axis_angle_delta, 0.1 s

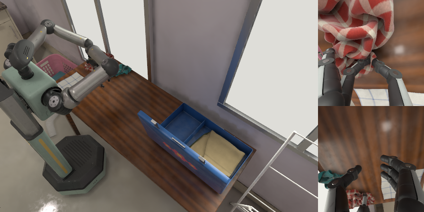R 469 -103 150, -1 -1 -100, -99 17 1, 45, tips 0 -32 145, 23 31 146, 0 31 146, -23 31 146. L 583 183 24, 7 18 -98, -34 -92 -19, 0, tips 0 9 146, 23 -88 140, 0 -7 148, -23 -89 140. Base. Camera -184 -1181 1452, 46 39 -80, 65 -76 0

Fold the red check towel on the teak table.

right gripper: 4.5; thumb: 0.0 0.0 0.0; index: 0.0 0.0 0.0; middle: 0.0 0.0 0.0; ring: 0.0 0.0 0.0
left position: 0.0 0.0 0.0; rotation: -0.01 -1.00 0.08 0.1; thumb: 0.0 -1.6 -0.8; index: 0.0 0.4 0.3; middle: 0.0 2.3 -1.3; ring: 0.0 0.0 0.0
base: 0.0 0.0 0.0
